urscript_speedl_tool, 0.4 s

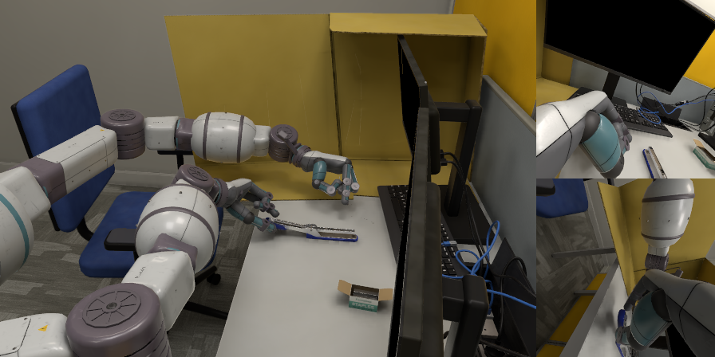R 11 629 998, 78 63 -3, 14 -12 98, 21, tips 21 29 153, 23 87 155, 9 54 93. L 199 612 1065, 20 55 -81, -97 22 -9, 0, tips 30 -55 100, 26 -60 154, 9 -54 93. Camera 671, 0 46 89, 100 -1 0

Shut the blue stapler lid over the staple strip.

speedl(in_tool([0.020, -0.002, 0.011, 0.00, 0.00, 0.00]), a=5) # right
rq_move(209) # right
set_thumb([0.000, 0.000, 0.000]) # right
set_index([0.000, 0.000, 0.000]) # right
set_middle([0.000, 0.000, 0.000]) # right
speedl(in_tool([-0.004, 0.003, -0.001, 0.04, 0.07, -0.12]), a=5) # left
rq_move(255) # left
set_thumb([0.000, 0.000, 0.000]) # left
set_index([0.000, 0.000, 0.000]) # left
set_middle([0.000, 0.000, 0.000]) # left
